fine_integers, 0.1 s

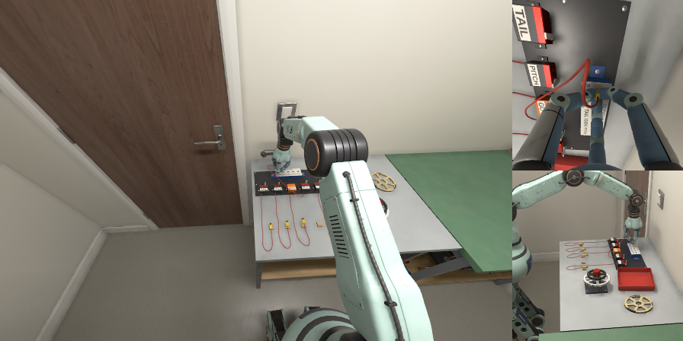R 637 52 47, 0 4 -100, 91 -41 -2, 2, tips 0 -9 145, 9 4 145, -7 3 145. Base. Camera 50 205 688, 68 -4 -74, -6 -100 0
63677,5249,4651,-26154,-16827,-314,179,0,-913,14547,863,449,14519,-735,272,14482,0,0,0

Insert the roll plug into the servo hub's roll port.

63672,5235,4545,-26148,-16826,-299,390,100,889,13446,-700,-996,13265,668,-528,13579,-22,11,0
